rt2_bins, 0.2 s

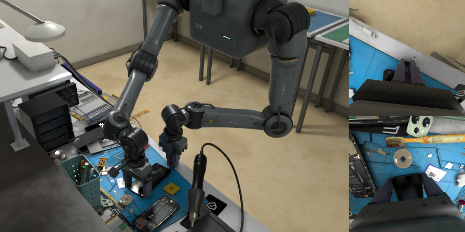R 488 72 17, 0 0 -100, 23 -97 0, 76. L 310 49 19, 0 0 -100, -28 96 0, 15. Base. Camera 946 801 910, -53 -63 -57, -76 64 1

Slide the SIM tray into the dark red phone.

0 128 128 128 128 128 128 66 130 127 128 128 128 143 229 128 128 128
